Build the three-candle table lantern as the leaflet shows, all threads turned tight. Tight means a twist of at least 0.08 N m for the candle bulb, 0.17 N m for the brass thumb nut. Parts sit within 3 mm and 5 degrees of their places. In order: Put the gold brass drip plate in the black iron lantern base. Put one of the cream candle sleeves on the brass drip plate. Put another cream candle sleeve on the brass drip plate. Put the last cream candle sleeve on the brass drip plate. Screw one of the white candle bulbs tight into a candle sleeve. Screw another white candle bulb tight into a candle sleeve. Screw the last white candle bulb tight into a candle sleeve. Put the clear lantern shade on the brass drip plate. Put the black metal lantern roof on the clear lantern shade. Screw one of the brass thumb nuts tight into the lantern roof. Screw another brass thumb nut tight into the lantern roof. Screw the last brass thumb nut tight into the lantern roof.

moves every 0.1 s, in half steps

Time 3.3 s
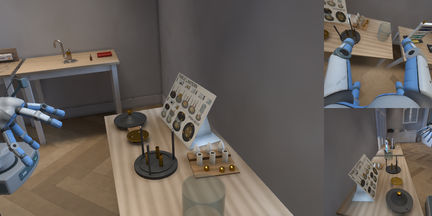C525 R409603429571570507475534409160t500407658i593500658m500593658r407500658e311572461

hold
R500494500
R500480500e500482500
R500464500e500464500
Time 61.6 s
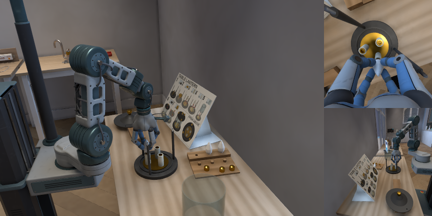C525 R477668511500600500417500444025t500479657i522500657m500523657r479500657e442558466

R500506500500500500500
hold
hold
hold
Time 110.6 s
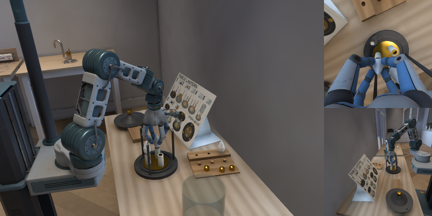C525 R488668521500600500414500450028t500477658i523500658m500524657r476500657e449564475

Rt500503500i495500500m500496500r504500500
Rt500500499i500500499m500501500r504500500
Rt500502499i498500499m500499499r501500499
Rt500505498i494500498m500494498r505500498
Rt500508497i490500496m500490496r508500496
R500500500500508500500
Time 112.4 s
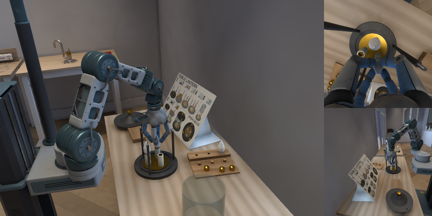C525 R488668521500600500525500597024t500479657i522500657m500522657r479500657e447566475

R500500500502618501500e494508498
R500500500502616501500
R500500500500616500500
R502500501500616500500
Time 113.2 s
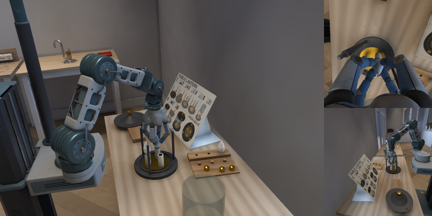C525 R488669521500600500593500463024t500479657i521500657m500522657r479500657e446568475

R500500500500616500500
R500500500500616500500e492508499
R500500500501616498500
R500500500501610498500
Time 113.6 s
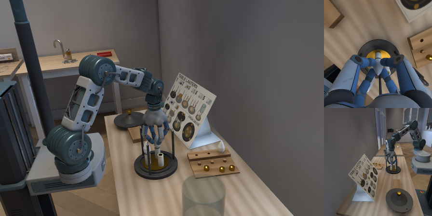C525 R488669521500600500533500406024t500479657i521500657m500522657r479500657e445569475

R500500500500570500500
R500500500
Rt500506498i490500496m501490495r509500496
R500500500500500500500t500505498i492500497m501492496r507500497
Rm501492496
hold
Rt500504499i494500498m501493498r505500498
Rt500501499i498500499m500498499r502500499
Rt500499500i501500500m500501500r499500500
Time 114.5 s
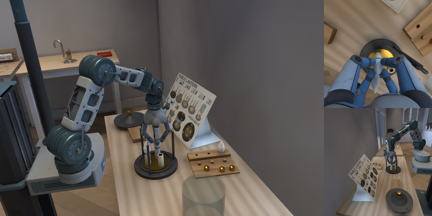C525 R488669521500600500513500401026t500478657i523500657m500523657r478500657e445569475

Rt500497500i503500500m500503500r497500500
Rt500497500i503500500m500503500r497500500
hold
Rt500498500m500501500
Rt500498500i501500500r499500500
R500500500500492500500i501500500m500501500
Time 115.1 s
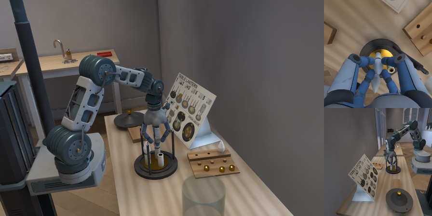C525 R488669521500600500513500401032t500474657i525500657m500526657r475500657e445569475

R500500500500452500500r499500500
R500500500500410500500
R500500500500388500500e501496498
R501500498500384500500
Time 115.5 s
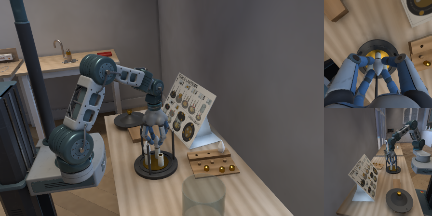C525 R488669521500600500563500422034t500474657i526500657m500526657r474500657e446568475

R500498500500382500500
R502498501500382500500
R500500500500384500500e502500501
R500498500500384500500
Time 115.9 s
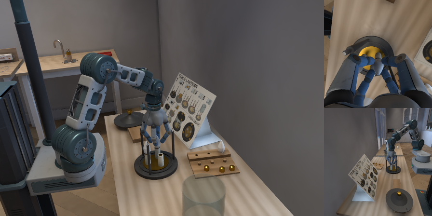C525 R488669521500600500600500496033t500474657i526500657m500526657r474500657e446567475

R500500500500382500500
R502500501500382500500
R500500500498384499500
R500498500498384499500
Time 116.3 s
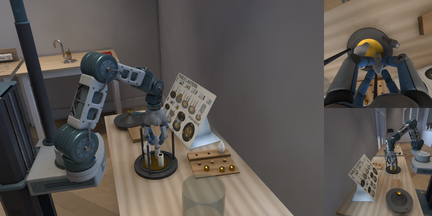C525 R488668521500600500568500573034t500474657i526500657m500526657r474500657e447566475

R500500500500382500500e500502500
R500500500500382500500
R498500499500384500500
R501498503498384499500r498500501
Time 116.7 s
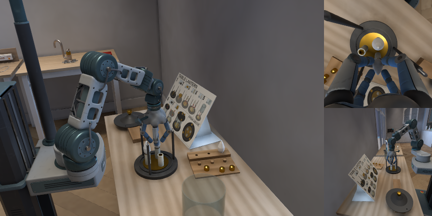C525 R488668521500600501489499599034t500474657i526500657m500526657r474500657e447566475

R500500500498382499500
R500498500500382500500
R500500500500384500500e500502500
R500500500500384500500
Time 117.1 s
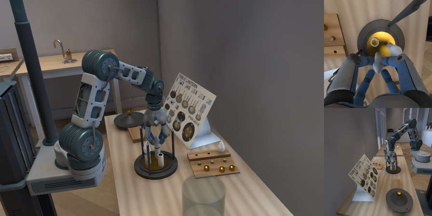C525 R488668521500600500418500557034t500474657i526500657m500526657r473500658e448565475

R498498499500384500500
R500500500500390500500
R503500503501430498500
R500500500
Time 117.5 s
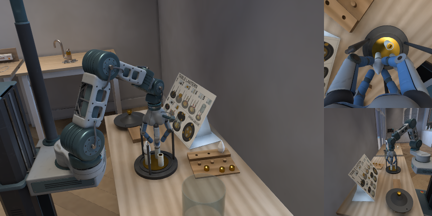C525 R488668522500600500401500489034t500474657i526500657m500526657r473500658e449564475

R498500499500496500500
hold
Rt500505500i495500500m500495500r506500500
hold
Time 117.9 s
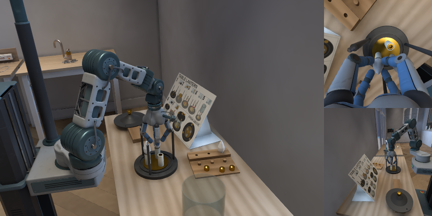C525 R488668522500600500401500487033t500474657i526500657m500526657r474500658e449564475

Ri495500500r506500500
Rt500505500i499500500m500495500r506500500
Rt500501499i498500499m500499499r502500499
Rt500505498i491500496m500492497r509500496
Rt500508496i485500493m500487494r514500493
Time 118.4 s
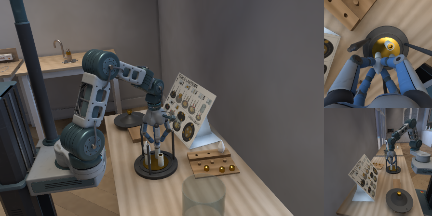C525 R488668522500600500401500487024t500479657i522500657m500522657r479500658e449564475

Rt500508496m500487494r513500493
R500498500500508500500
R500498500500546500500r512500494
R500500500500588500500i487500494
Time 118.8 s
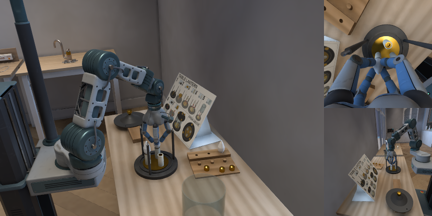C525 R488668521500600500400500509023t500479657i522500657m500521657r480500657e449564475

R500500500500610500500i486500494r513500494e496508500
R500498500500614500500t500509496i484500493m500486493r515500493
R500498500500616500500t500510496i483500492m500484492r516500492
R500500500500616500500t500510495i482500491m500483491r518500491
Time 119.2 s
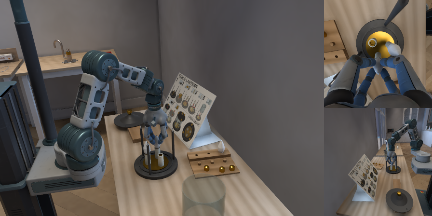C525 R488668521500600500440500580022t500480657i521500657m500521657r480500657e448565475

R500500500500614500500
R500500500500614500500
R500500500500614500500e494508500
R500500500500614500500
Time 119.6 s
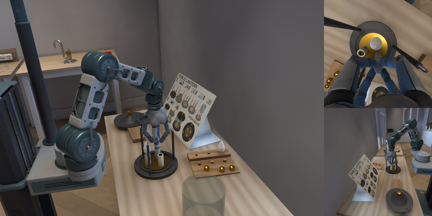C525 R488668521500600500520500598022t500480656i521500657m500520657r480500657e447566475

R500500500502614501500
R500500500502616501500
R499498502500616500500
R499500502500614500500
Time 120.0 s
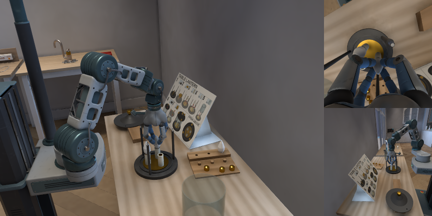C525 R488669521500600500586500551022t500480656i521500657m500520657r480500657e447566475

R499500502500614500500e494508500
R500498500500614500500
R500500500500614500500
R500500500502614501500
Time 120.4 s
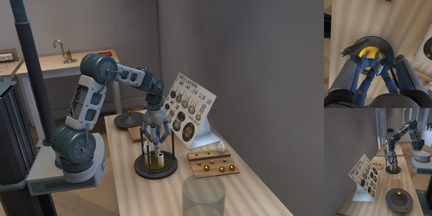C525 R488669521500600499595500470021t500480656i521500657m500520657r480500657e446568475

R500500500503616499500
R500500500500616500500t500506498i488500494m501489495r512500494e494508500
R500502500500616500500t500506498i487500494m501488495r514500493
R500504500500608500500t500507497i486500493m500487494r516500492
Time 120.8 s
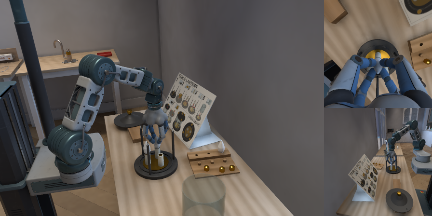C525 R488668521500600500542500409019t500481656i519500656m500519656r481500657e445568475

R500506500500570500500t500508496i485500492m500485492r517500491
hold
Rm500486493
hold
Rt500506498i489500495m500489495r513500494
Rt500502499i496500498m500496498r504500498
Rt500499500i501500500m500501500r499500500
Rt500497500i503500500m500503500r497500500
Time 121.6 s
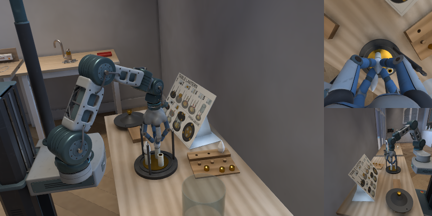C525 R488668521500600500523500403020t500480656i520500656m500520656r480500657e445569475

Rt500496500i504500500m500503500r497500500
Ri503500500
Rm500502500r498500500
hold
R500498500t500501500
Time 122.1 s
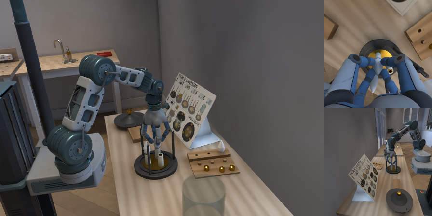C525 R488669521500600500523500403028t500476656i523500656m500523656r477500657e445569475

R500484500t500499500i502500500m500501500r498500500
R500466500t500498501i502500501m500502501r497500500
R502440501t500497501i503500501m500503501
R506418500500496500500r498500501
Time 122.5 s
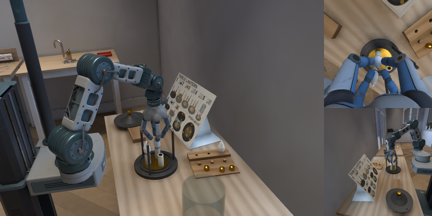C525 R488661521500600500523500403031t500475657i525500657m500525657r474500657e444567473

R521406502500482500500t500498501
R538408502499468502500e513496494
R567432505497444501500e536510512
R590462505498422499500
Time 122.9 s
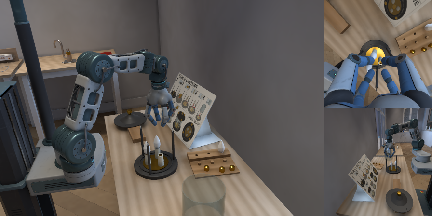C525 R496643522500600500545500411034t500473657i526500657m500526657r473500658e446565471

R605494507500410500500
R607518505500408500500
R607528505498408499500
R607530507498408499500
